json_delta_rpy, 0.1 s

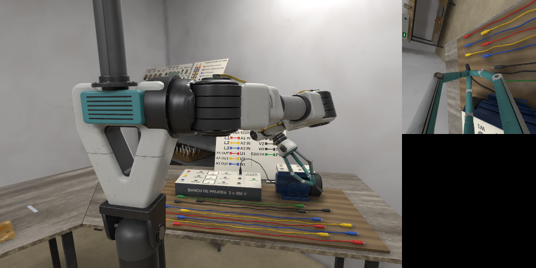R 547 -503 1047, -35 -60 -72, 50 53 -68, 0, tips 0 -3 200, 3 4 201, -5 3 200. Base. Camera -462 -307 1461, 94 26 -21, 26 -97 -3

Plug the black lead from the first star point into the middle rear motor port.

{"arm": {"position": {"x": 6.5, "y": 2.5, "z": 13.0}, "rotation": {"roll": 0.9, "pitch": -2.8, "yaw": -2.3}, "grip": 0.35}}
